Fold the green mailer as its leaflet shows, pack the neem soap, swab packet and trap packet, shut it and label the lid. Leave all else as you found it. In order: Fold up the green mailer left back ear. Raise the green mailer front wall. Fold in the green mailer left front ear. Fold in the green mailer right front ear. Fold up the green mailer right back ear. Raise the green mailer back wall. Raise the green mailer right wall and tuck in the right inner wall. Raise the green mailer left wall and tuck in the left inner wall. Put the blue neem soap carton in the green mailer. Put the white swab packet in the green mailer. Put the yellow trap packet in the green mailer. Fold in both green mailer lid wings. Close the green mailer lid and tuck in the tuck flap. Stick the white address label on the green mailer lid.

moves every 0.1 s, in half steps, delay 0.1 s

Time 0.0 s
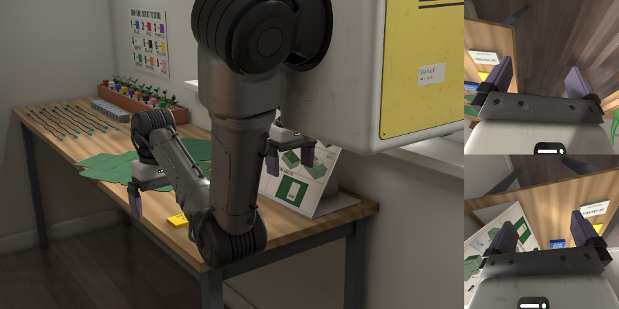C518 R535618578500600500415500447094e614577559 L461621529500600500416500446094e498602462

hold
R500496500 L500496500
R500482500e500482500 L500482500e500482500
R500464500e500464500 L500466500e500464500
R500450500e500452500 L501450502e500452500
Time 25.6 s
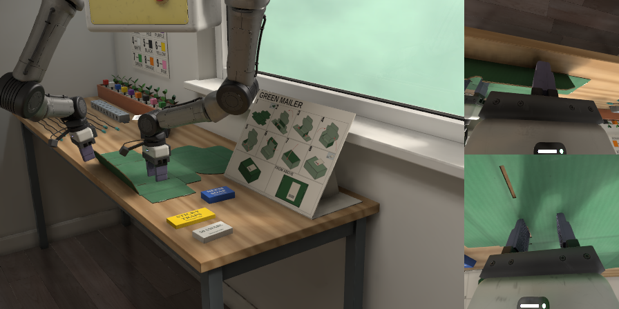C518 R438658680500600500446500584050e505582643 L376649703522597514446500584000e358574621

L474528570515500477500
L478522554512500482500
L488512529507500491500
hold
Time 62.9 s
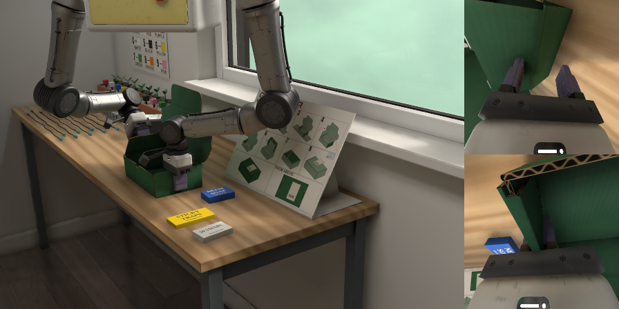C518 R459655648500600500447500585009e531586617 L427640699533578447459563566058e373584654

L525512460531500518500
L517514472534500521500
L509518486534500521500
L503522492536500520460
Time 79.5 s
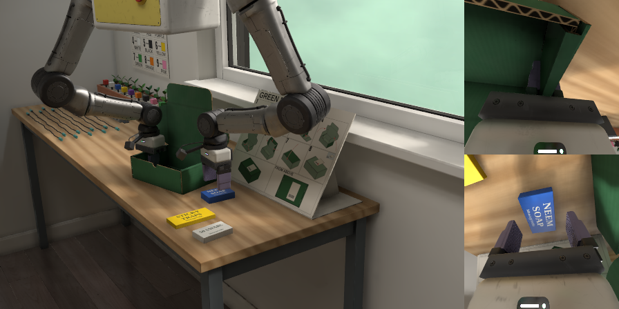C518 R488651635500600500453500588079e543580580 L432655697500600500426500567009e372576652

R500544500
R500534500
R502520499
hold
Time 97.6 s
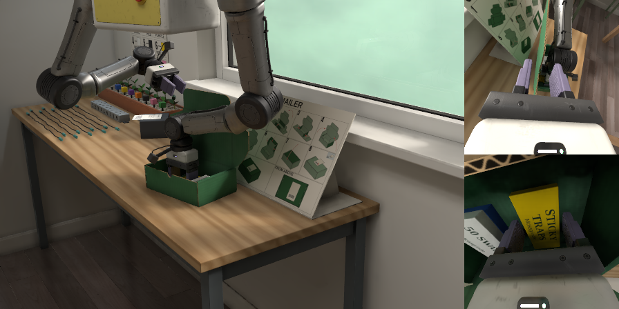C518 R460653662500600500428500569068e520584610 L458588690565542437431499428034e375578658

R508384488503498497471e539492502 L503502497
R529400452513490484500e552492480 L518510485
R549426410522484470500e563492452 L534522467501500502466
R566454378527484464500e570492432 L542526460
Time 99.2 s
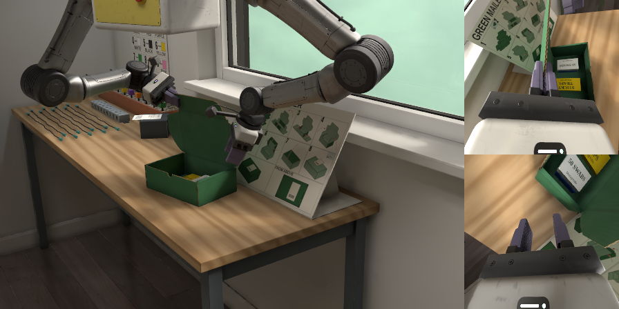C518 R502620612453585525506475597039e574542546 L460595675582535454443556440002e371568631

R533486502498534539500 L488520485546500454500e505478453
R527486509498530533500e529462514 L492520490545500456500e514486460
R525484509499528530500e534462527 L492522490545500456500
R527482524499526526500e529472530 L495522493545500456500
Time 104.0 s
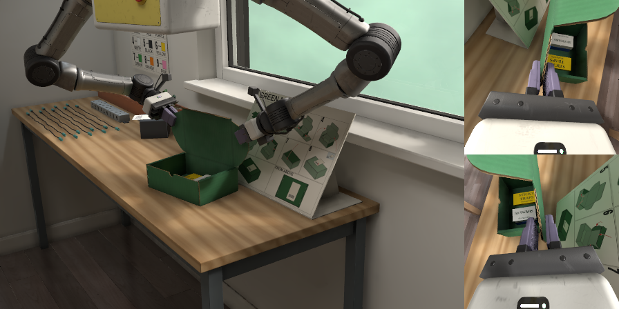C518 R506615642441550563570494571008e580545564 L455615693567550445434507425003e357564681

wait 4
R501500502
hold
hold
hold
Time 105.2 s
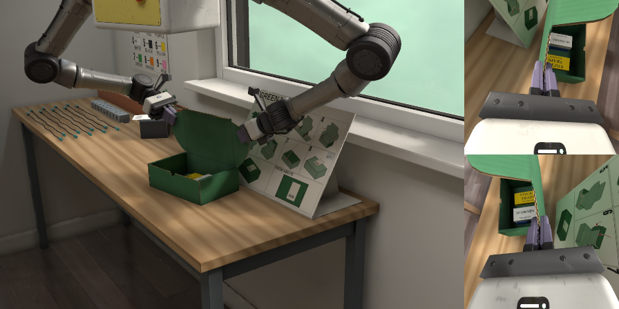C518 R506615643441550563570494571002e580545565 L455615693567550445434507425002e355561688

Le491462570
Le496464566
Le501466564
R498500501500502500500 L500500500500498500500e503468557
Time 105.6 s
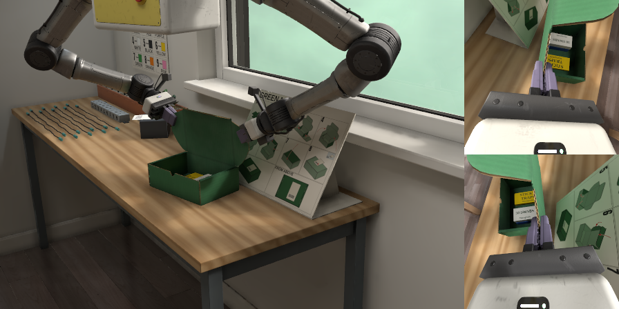C518 R506615643441550563570494571002e580545564 L455615693567550445434507425002e354553702

R492500497501522502500 L495500493498478501500e485472517
R486500491503550503500 L492502486497450499500e463478465
R475502486504576505500 L487504473497424497500
R469502486504594505500 L489504468496408495500
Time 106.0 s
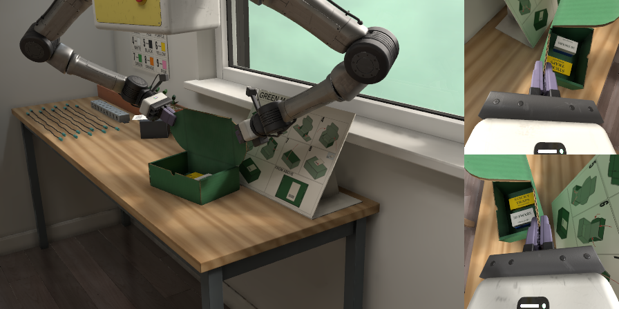C518 R504615641463548579589494545002e575549560 L454615691582548468460507409002e348549697

R465502494505600507500 L494502468494402496500
R464502501505602507500e374608485 L500502468494400496500
R467502509506602504500e355608503 L507502469496400495500
R468500512506602504500e339600516 L514502469496400495500
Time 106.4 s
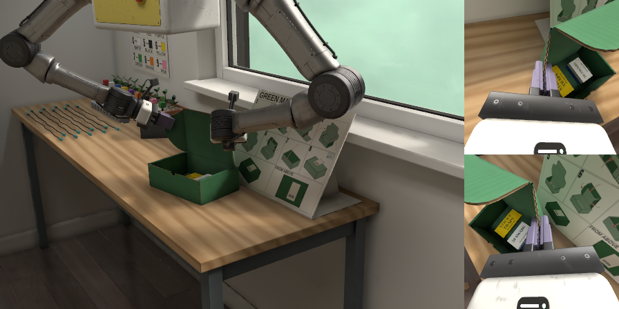C518 R498615641524545586597497474002e550570556 L453615685584545529530503405002e344552669

R471502509508594503500e342582525 L514502469497410493500e558540303
R476504509509580501500e357560530 L512504476499422492500e569528342
R479506506515558494500e392538527 L503506481505444485500e556520403
R477512492522532485500e431520516 L492512480515470479500
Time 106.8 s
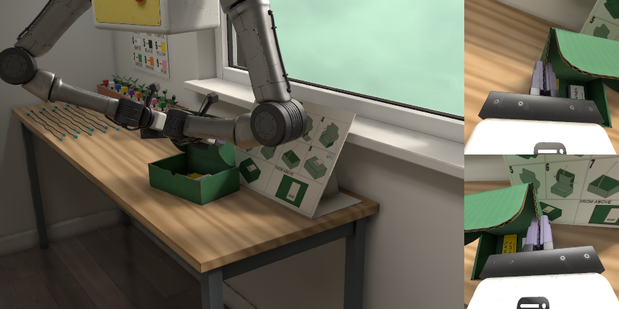C518 R492616642568540562567500426002e522583561 L455616679559540570577499436002e356559636

R475520480529514476500 L480520478526488473500
R473524474535504469500e452506497 L475526475533496468500
R475530473537500464500e439504492 L473532476536498465500
R477532475536500465500e429504494 L476534477534500465500
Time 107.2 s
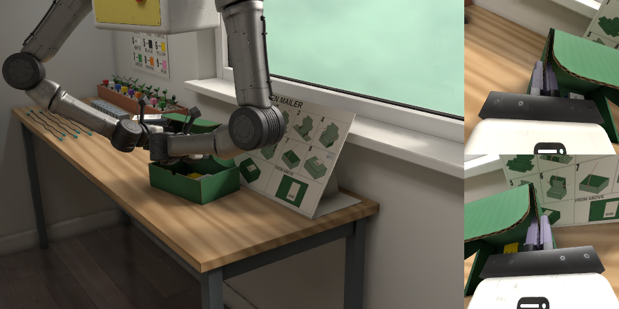C518 R487621638576509564564505423002e511585561 L451621674561510579579495439002e359564643

R482530477529498469500e438502496 L480530482530504473500
R489522483518494476500e465500499 L485522489524508484500
R496514489506488483500 L490514497517512495500
R502506493497486488500 L494508502512514504500
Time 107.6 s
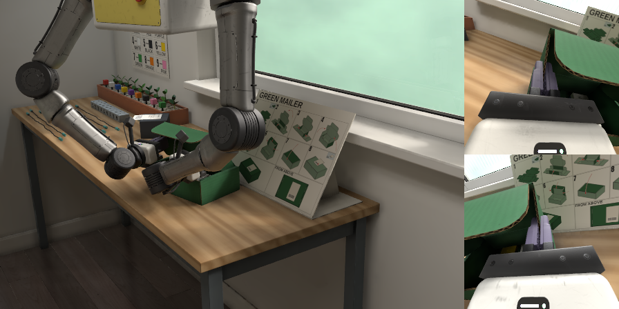C518 R485625634573487567568503427002e503585561 L447625671566487574575496433002e364570649

R503502497495488493500 L495502504507510506500
hold
hold
hold
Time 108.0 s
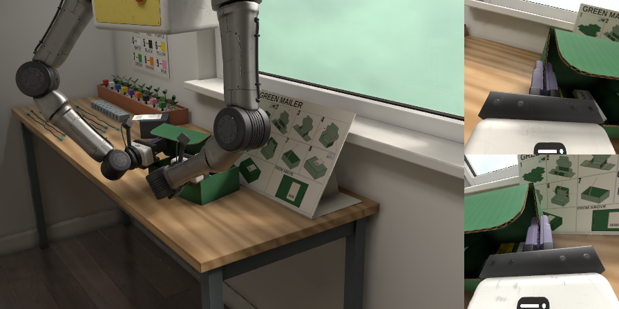C518 R485626634569486571572499431002e506585560 L447626672569486571571500430002e363570651

R499500498500500500528 L501500502500500500500
hold
hold
L500500500
hold
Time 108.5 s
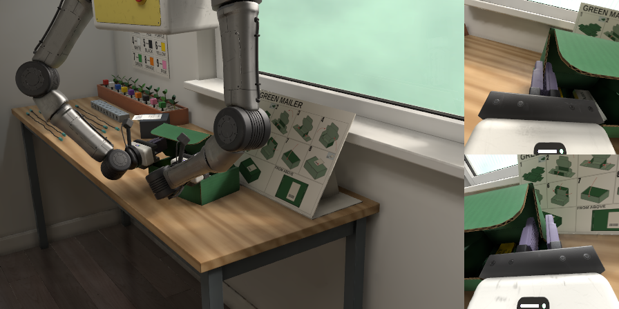C518 R485626634569486572572499431026e506585559 L447626672570487570571501430002e363569651

hold
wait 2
R496500495
R479504478
R463508461499498498540
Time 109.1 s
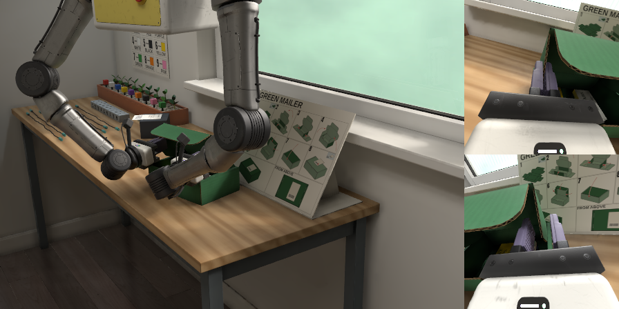C518 R484626633569486571572499431030e505585559 L447626672570487571571500430002e363569651

R465506454497488486500
R484500459493476471500
R514492471487462449500
R535486480482448432500e619478475
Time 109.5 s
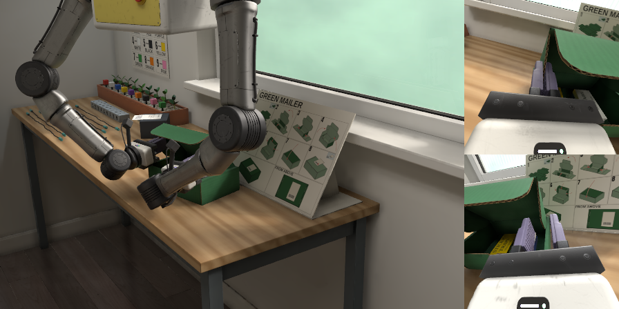C518 R479626624557480579579486440033e509583554 L447626672570487571571501430002e363570651

R547484482478438421500e651464475
R548486481475432415534
R543488490476430413500
R540490504476430413500
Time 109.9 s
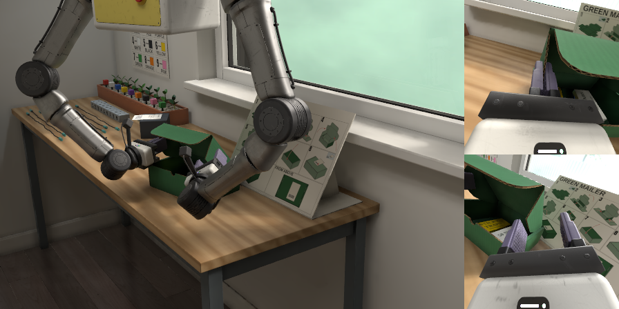C518 R488624621503477597574435482069e540573549 L447626672570487571571500430002e363570651

R533492530476430413500
R529494551476430413500
R526494565477432414500
R524494566478436421500
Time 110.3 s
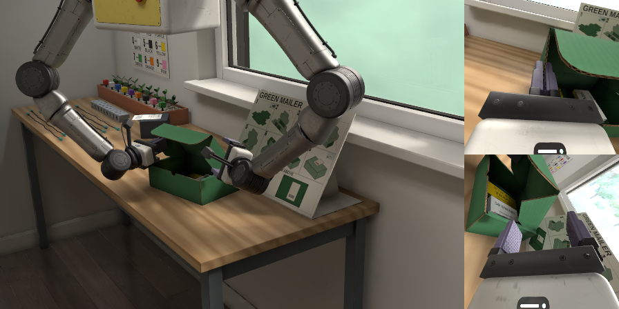C518 R494622628451508587520404520081e564559553 L447626672570487571571501430002e363570651

R522496556481448436500
R518496540485462452500
R508498520492480473500
hold
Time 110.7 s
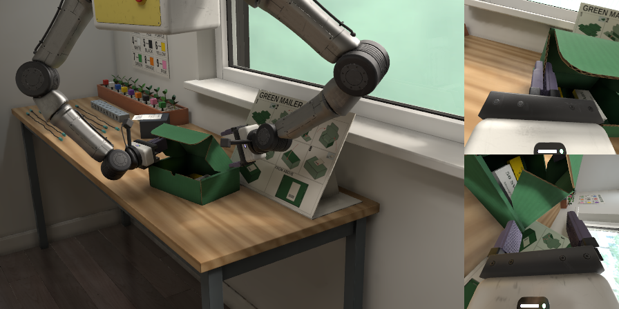C518 R498621638436542564471409530081e574552563 L447626672570487570571501430002e363569651

hold
hold
R489510515504500505500
R479520528507500508500
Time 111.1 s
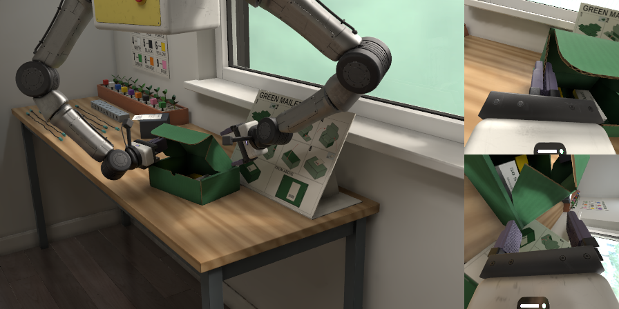C518 R498622638436543563469410530081e574553564 L447626672570487571571501430002e363570651

R474524532507500508500
R478522526505500507500
R484520519
R486518514
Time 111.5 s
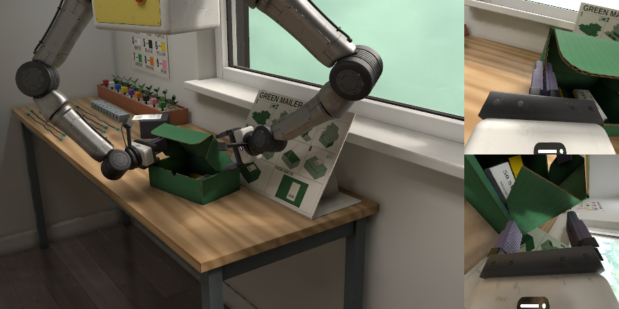C518 R493626644433536565474407526081e570559571 L447626672569487571571501430002e363570651

R492514507
R496510501
R500510500
R500512500
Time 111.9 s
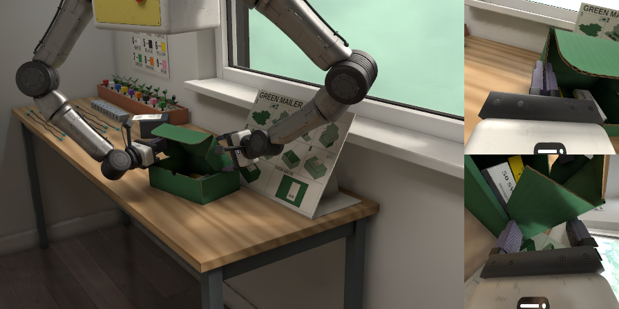C518 R492628645433536565475407526079e569560572 L447626672569487571572501430002e363569651

R500514500
R500516500 L500500500500500500528
hold
hold
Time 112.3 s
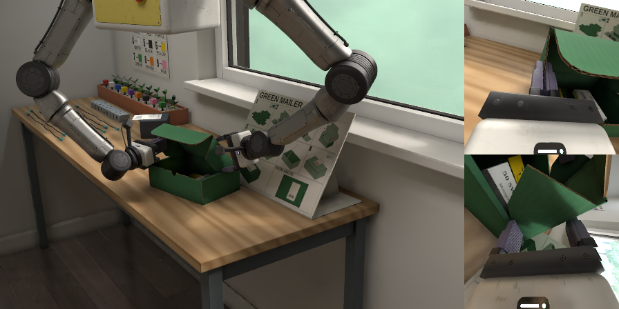C518 R492629645433536565475407526078e569560573 L447626672569486571572501430002e363570651

hold
hold
hold
L494500496
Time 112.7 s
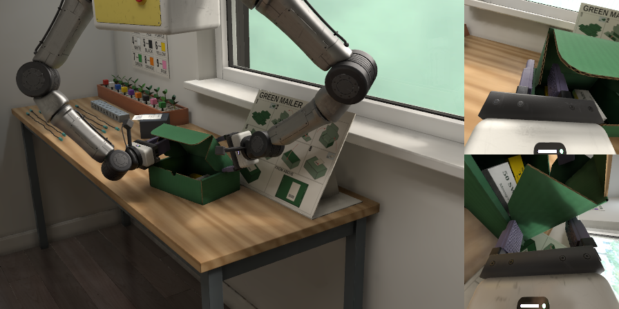C518 R492629645433536565475407526078e569560573 L447626672569486571572501430030e363570651

L473504476
L448508450
L425514429
R498514501498500494500 L421514419500502500470
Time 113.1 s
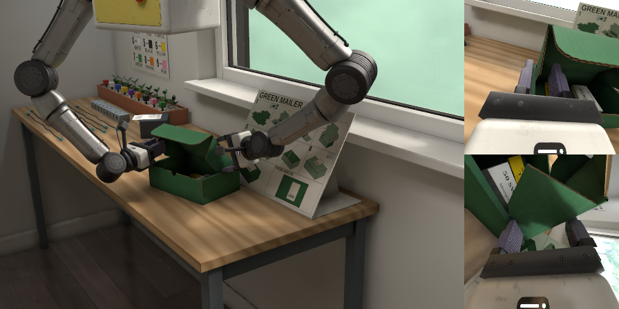C518 R492629645433536565475407526077e569560573 L440627665569487571572501430030e361567647

R492518507487500484500 L450504421497512503500
R487522511473500470500 L489490427496524506500
R484526515463498461500 L521478444495532509500
R484530515459498456500 L536474456494534511500
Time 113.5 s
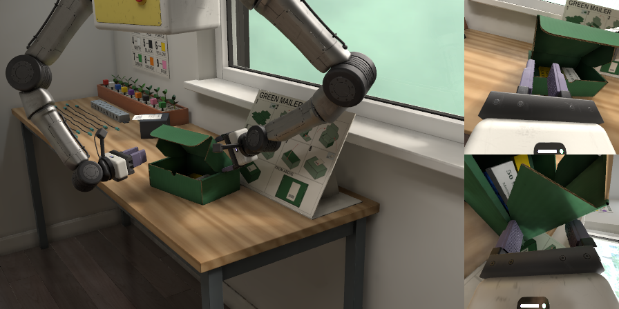C518 R491630647439552559463415537077e564564567 L433627649577490563563501423017e358564646

R486532514459500456500 L546472458494536511500
R488534513462502459500 L548472458494536511500
R489532511467502466500 L551474461494534511500
R492530507474500472500e471528546 L556478467495532509500
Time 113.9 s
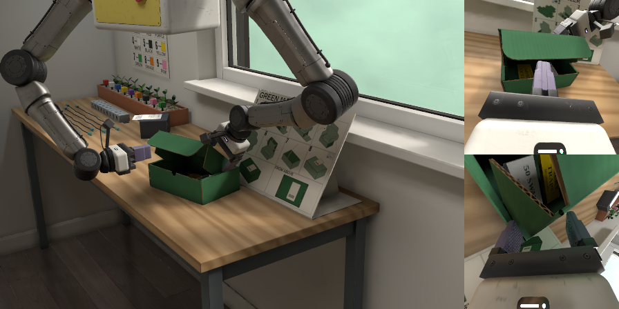C518 R488633649459582540441443558079e553573569 L442621640591499542542501409000e354562651

R495524504485498482500 L557490486496522506500
L553502505
L537512511
R496514501503500501500 L520516512
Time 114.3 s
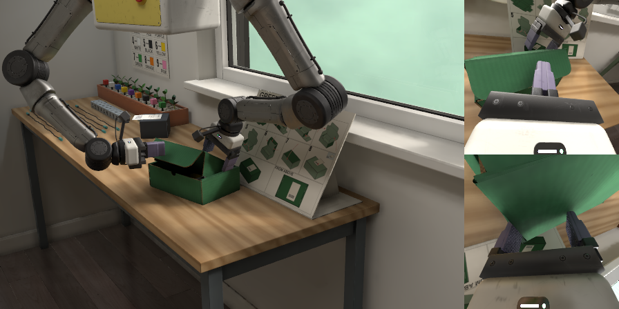C518 R488635650468590530436456563080e551574573 L454620638595504531531500405000e356565653

L510518513
L510518513
L513518516
L516518519
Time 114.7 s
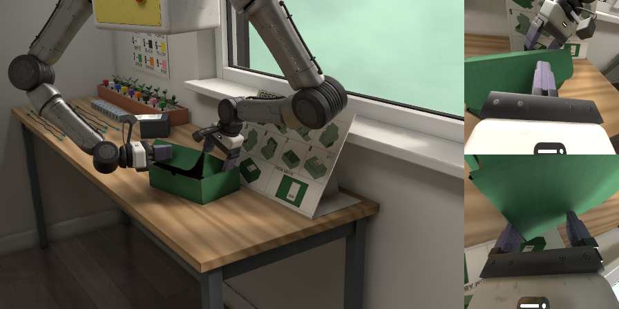C518 R488635650468590530436457563080e551575573 L456624640595504531531500405000e359567654

L516514519
L515510518
R496514501502500499500 L510508513
R496514501499500498500 L506508509
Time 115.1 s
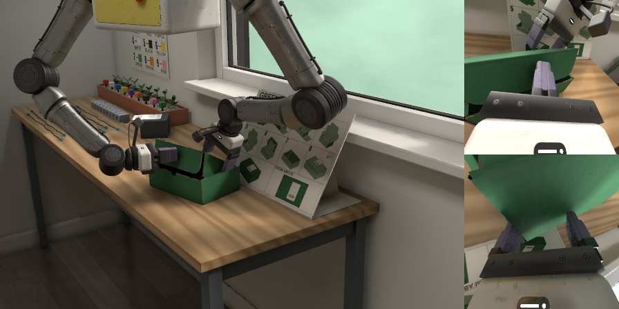C518 R488635650469590530436457563080e551575573 L459626643595503531531500405000e362569655

R496516501496500495500 L501512502
R496516501494500491500 L498516501
R496518501492500490500 L496518500
R497518503492500490500 L496518500
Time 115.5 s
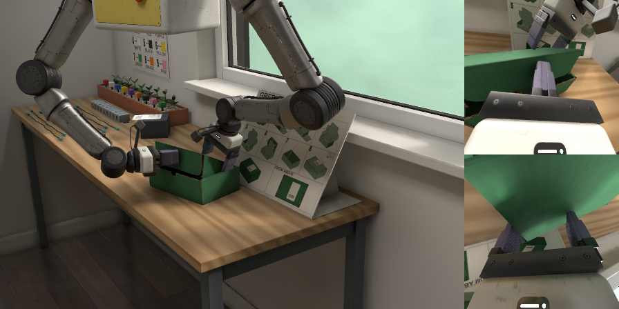C518 R487636650473593526434463565080e550576576 L460629643595504531531500405000e363570655

R497518503492500490500 L495518498
R496518501492500490500 L495518498
R496516501495500493500 L497512499
L498506501
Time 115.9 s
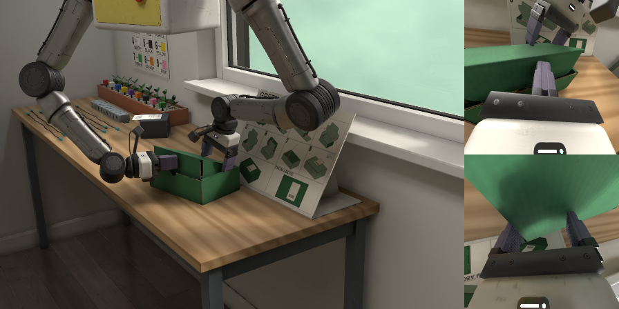C518 R487637650479596520431472567080e547577579 L458633642595504531531500405000e365572655

hold
R498512501500500500500
hold
L501500502
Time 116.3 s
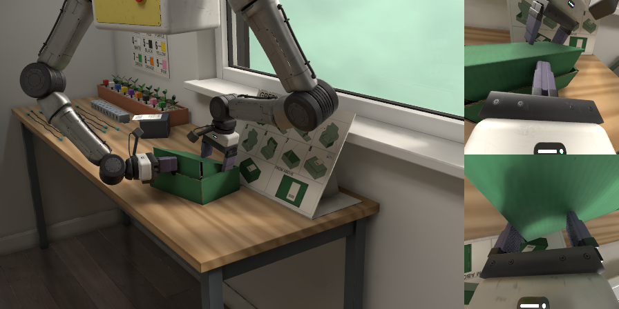C518 R487637650480596519431473567080e547578580 L458633642595504531531500405000e365572655

L497498499
L480492482
R498512501500500500514 L460486469502500499530
R499508498495500493500 L434482485505498502500
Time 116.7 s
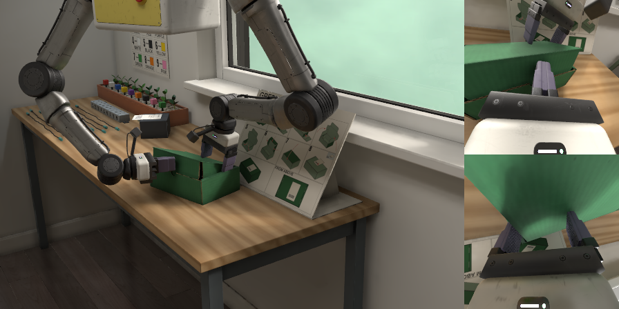C518 R487637650480596519431473567080e547578580 L455632639595503531531500405000e363570653

R500506496490498485500 L416480520511496506500
R500506496486498480500 L400480558515494511500
R500506496486500480500 L398478581518494512500e432440542
R504508494486500480500 L405478597520492512500
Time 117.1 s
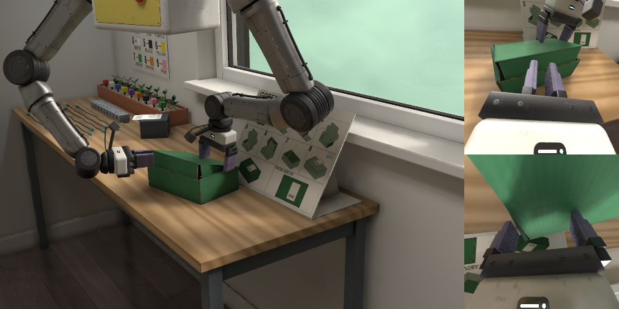C518 R487637649491599510428486568094e544579584 L436628648594507535534511407026e350560659

R506510493488500481500 L416478608520492512500
R506510493489500483500 L434480622520492512500
R506510493490502485500 L447480633520492514500
R504510494492502486500 L458480639520492514500
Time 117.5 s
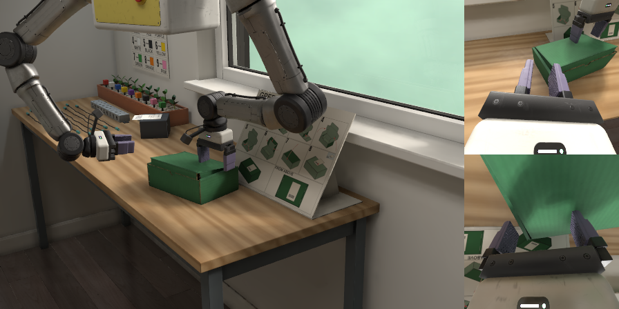C518 R487638649502600503427499569094e541581587 L421623673591510541537528411030e341548672

R504512494494500490500 L460480638520492512500
R503512497e498500512 L463480641520492512500
R503512497 L462482639520492512500
R503510497 L462482639520492512500
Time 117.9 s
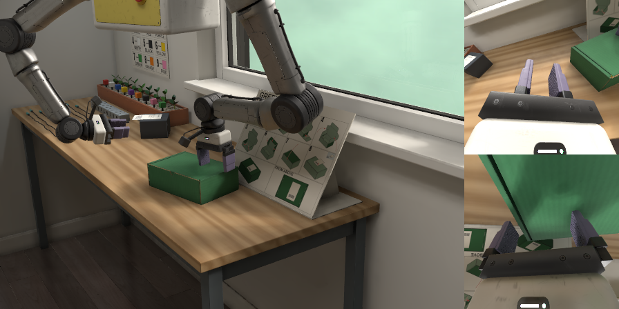C518 R487640648505600501428503569094e540581589 L412619702588512547538543418030e338539686

R503504497 L462482639520490514500
R503486497 L461480642520490514500
R504462494499504496460 L461480642518492512500
R505446496500520500460 L461480642518492512500
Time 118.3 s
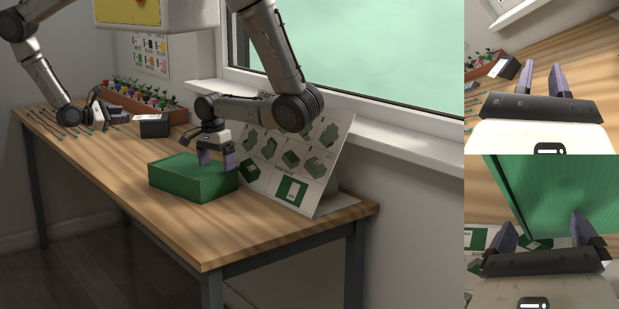C518 R488636648506600501428504569094e541581589 L404614731584513553537557427030e338532699

R506444498500538506460 L461480642520492514500
R507450495502560510500e489504468 L462480639520492514500
R509454494503576512460e481506458 L462480639520492514500
R511458496503582512460e472508451 L460480640520490512500
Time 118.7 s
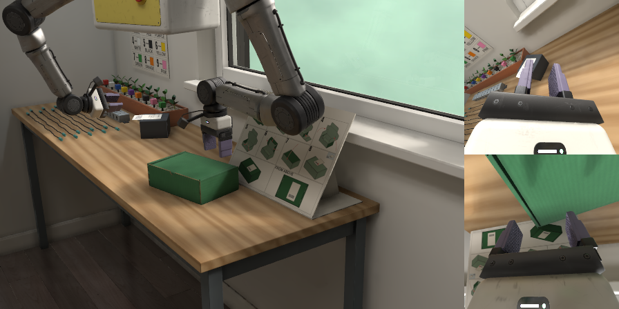C518 R489625647500600501460499592069e539581582 L396610760580513559535570438030e341528708

R511462496501584514460e465510449 L460480640520490512500
R511462496503586514460e463510450 L463482630518492512500
R513462495503586514460e458508452 L467484618515492511500
R511460496503584512460e452506454 L473488595513494510500
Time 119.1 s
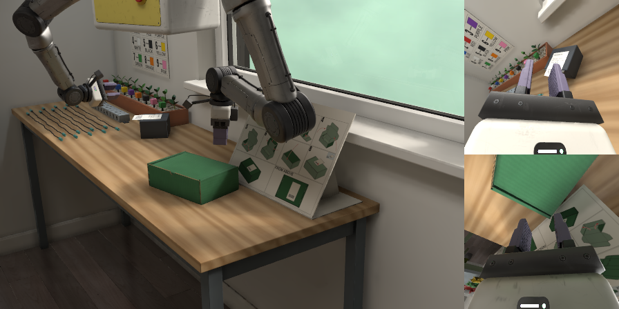C518 R492617646492600505521497598033e531583572 L388605788576511565532581450030e346531715

R512462497503580512467e450506460 L481494566509494507500
R510468498503570512500e453506467 L488500535
R507478497501554508500e462504474 L495502510501498502500
R504488499501530504500 L500502500
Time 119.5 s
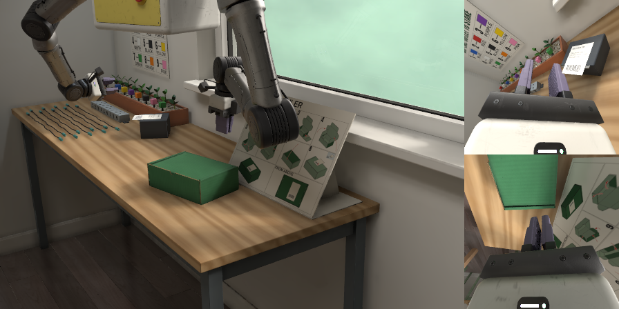C518 R494610646488599511566499575000e522584564 L386604797574510567530584454030e349534717

hold
hold
R500500500
hold
R500510500e500510500 L500510500e499510498
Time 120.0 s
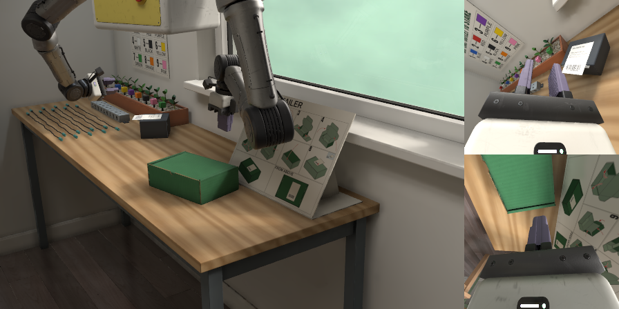C518 R494610646488598513569499572000e521584564 L386604797574511567530584454030e349534717

R500524500e500526500 L500526500e499526498
R499542498e500540500 L500542500e502542499
R499552498e499544498 L500552500e504552499
R500556500e499544496 L500556500e506556498
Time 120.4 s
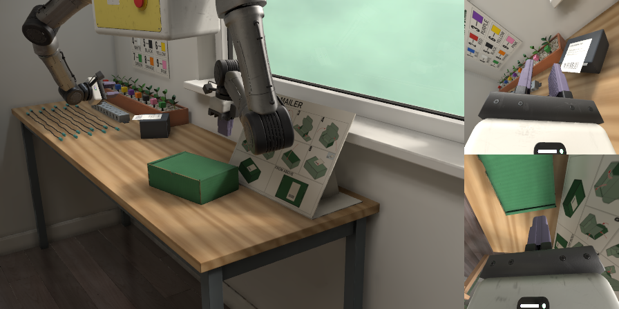C518 R494616646488598513569499572000e521591563 L386611797574511567530584454030e350542717

R500548500e499544498 L500550500e504550499
R500542500e500544500 L500542500e500544500
R500540500e500544500 L500540500e498540501
R500534500e501544504 L500534500e494532502
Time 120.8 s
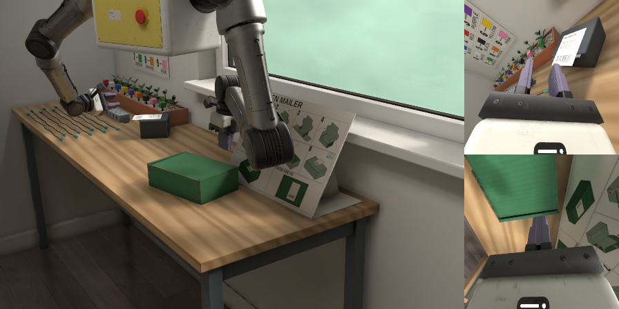C518 R494626646488598513569499573000e521600563 L386621797574510567530584454030e350552716

R500520500e501534504 L500520500e494518502
hold
hold
hold
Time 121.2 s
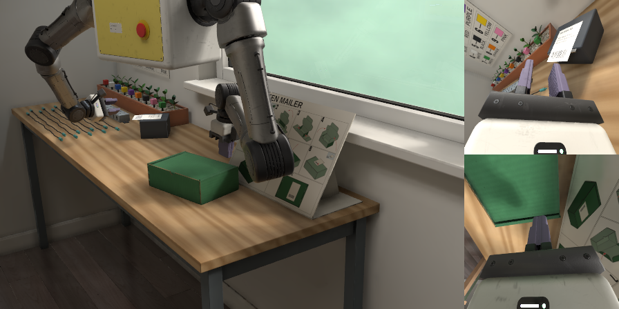C518 R494629646488598513569499573000e521604564 L386624797574511567530584454030e349554717

hold
L507516506513502512500
L514530514530504527500
L523542519540506536500
